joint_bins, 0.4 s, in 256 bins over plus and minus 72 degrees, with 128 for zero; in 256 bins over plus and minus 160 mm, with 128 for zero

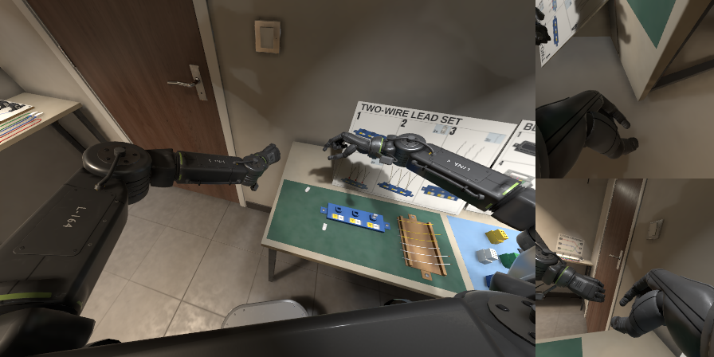R joints 48 72 -60 96 -28 34 128, 535 -252 160, 12 69 -72, 77 39 50, 10, tips 12 24 105, 13 55 105, 5 37 62, -8 34 56, -18 33 50. L joints 84 11 -117 81 -4 -38 40, 648 -65 72, 87 15 -47, -19 98 -4, 8, tips 13 -24 104, 13 -53 105, 5 -37 62, -8 -34 55, -18 -33 50. Torso joints 690. Base. Camera 130 -11 554, 63 -7 -77, -11 -99 0

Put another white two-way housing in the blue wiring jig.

146 109 108 110 97 154 149 32 128 128 128 128 128 128 128 128 128 128 128 128 128 128 128 128 128 128 128 128 128 128 27 128 128 128 128 128 128 128 128 128 128 128 128 128 128 128 128 128 128 128
